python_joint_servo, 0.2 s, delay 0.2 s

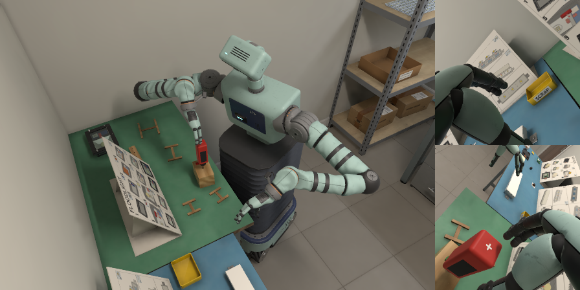R joints 82 61 -31 139 124 -104 72, 350 -83 253, 0 -3 -100, 55 84 -3, 62, tips 13 2 104, 18 77 106, 3 76 105. L joints 9 77 1 142 51 -60 68, 463 267 148, 43 -12 -89, -86 23 -45, 81, tips 13 10 103, 18 -89 104, 3 -89 105. Torso joints 186. Base. Camera 985 637 1165, -51 -48 -71, -66 75 -4
right.servo_j([1.432, 1.063, -0.535, 2.433, 2.165, -1.819, 1.253])
right.gripper.move(0.062)
right.move_thumb(0.013, 0.002, 0.104)
right.move_index(0.018, 0.077, 0.106)
right.move_middle(0.003, 0.076, 0.105)
left.servo_j([0.161, 1.343, 0.009, 2.470, 0.888, -1.041, 1.180])
left.gripper.move(0.081)
left.move_thumb(0.013, 0.010, 0.103)
left.move_index(0.018, -0.089, 0.104)
left.move_middle(0.003, -0.089, 0.105)
torso.move(0.186)
base.move(0.000, 0.000, 0.000)

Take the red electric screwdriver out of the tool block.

right.servo_j([1.444, 0.990, -0.567, 2.416, 2.123, -1.805, 1.224])
right.gripper.move(0.061)
right.move_thumb(0.013, 0.003, 0.104)
right.move_index(0.018, 0.076, 0.106)
right.move_middle(0.004, 0.076, 0.105)
left.servo_j([0.159, 1.343, 0.011, 2.471, 0.888, -1.038, 1.180])
